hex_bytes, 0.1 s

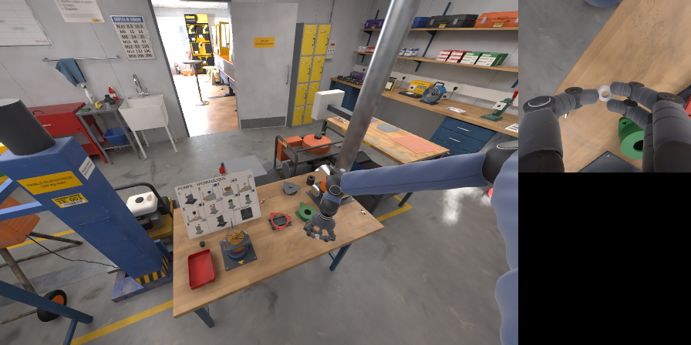R 303 842 490, 0 100 -1, -86 0 52, 14, tips 0 -20 158, 15 17 160, -15 14 160. Base. Camera 884, 0 63 77, 100 1 0

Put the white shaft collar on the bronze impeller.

8888AC7557F180A800EEB800800800800800800800800800800800800
